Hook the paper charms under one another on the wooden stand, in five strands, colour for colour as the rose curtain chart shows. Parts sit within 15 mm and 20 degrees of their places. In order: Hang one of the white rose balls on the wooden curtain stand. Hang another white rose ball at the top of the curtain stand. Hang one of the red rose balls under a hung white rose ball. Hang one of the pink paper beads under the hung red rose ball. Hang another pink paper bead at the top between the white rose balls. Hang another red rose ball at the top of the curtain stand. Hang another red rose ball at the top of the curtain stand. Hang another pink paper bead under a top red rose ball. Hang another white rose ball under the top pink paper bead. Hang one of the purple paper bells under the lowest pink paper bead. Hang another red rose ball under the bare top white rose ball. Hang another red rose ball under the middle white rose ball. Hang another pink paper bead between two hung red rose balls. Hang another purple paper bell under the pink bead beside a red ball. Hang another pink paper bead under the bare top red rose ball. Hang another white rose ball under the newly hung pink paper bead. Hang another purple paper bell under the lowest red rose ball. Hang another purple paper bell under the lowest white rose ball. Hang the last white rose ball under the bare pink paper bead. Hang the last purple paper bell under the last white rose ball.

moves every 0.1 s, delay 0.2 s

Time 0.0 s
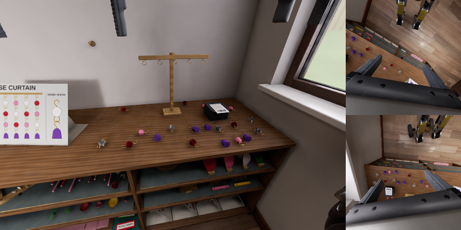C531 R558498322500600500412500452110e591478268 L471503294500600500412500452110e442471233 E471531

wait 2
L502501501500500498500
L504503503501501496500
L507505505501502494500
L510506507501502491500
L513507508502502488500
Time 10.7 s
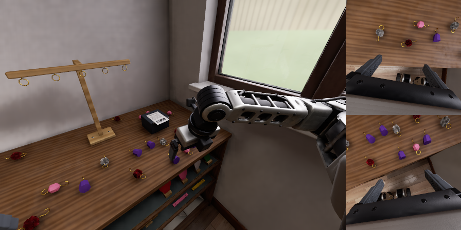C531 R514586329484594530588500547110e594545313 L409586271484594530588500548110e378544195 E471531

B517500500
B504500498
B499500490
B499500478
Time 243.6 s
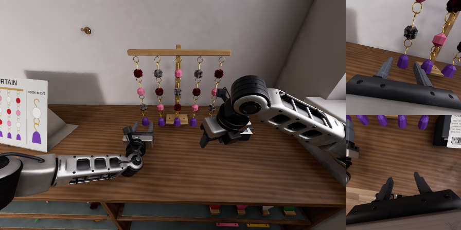C535 R533584325490594532595500531056e604560295 L468600365502502600600500498056e417556276 E482535

L460493460477500501500
L462493463477500500500e460456473
R501500500e499501500 L471494470481500500500e472462477
Re502500499 L480496480487500500500e483474481
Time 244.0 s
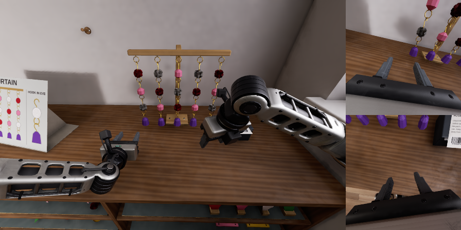C535 R533584325490594532595500531056e604560295 L454597346502530595600500498056e397540265 E482535

L488498489493500500500e490485489
R499500500 L495500495
hold
hold
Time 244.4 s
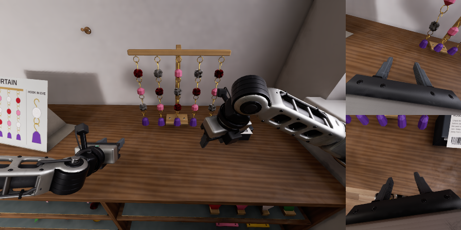C535 R533584325490594533595500531056e604560295 L447596338502545589600500498056e392533260 E482535

hold
hold
hold
hold
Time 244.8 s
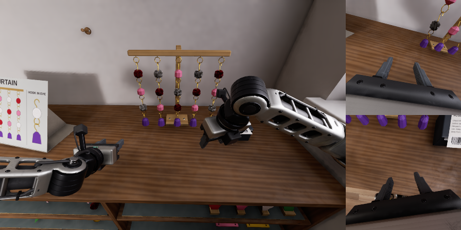C535 R533584325490594532595500531056e604560295 L446596338502545589600500498056e392533260 E482535

hold
hold
hold
hold
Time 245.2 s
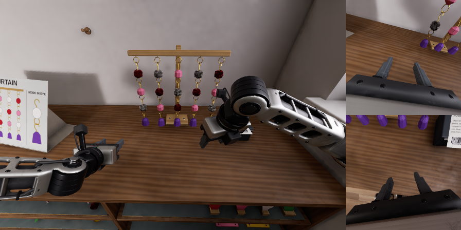C535 R533584325490594533595500531056e604560295 L446596338502545589600500498056e392533260 E482535

hold
hold
hold
hold
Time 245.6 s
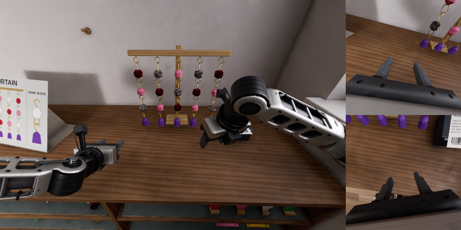C535 R533584325490594533595500531056e604560295 L446596338502545589600500498056e392533260 E482535

done
